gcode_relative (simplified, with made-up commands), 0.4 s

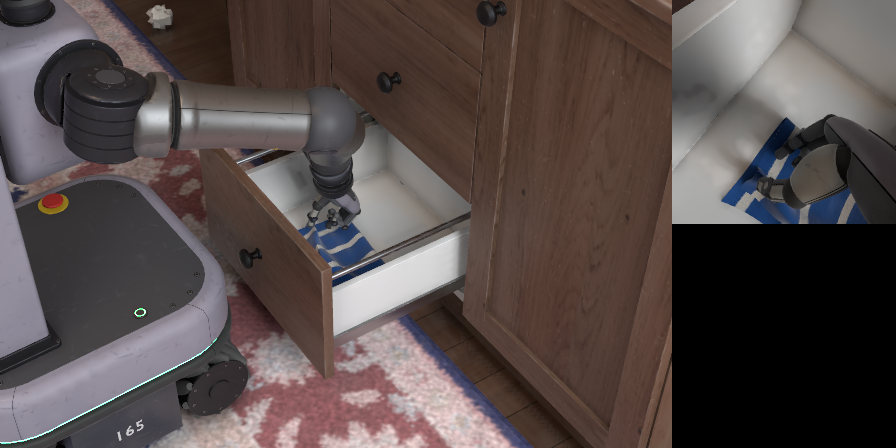R 466 -19 124, -41 31 -86, 87 -14 -47, 14, tips 13 20 105, 13 57 105, 6 36 62, -9 34 55. Camera -325 -1224 1402, 42 62 -66, 82 -58 -2

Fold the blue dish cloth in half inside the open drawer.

G91 G1 X19.8 Y-2.7 Z-0.2 A1.1 B-1.1 C-4.7 S16.6
M100 (index) 0.3 1.9 0.3
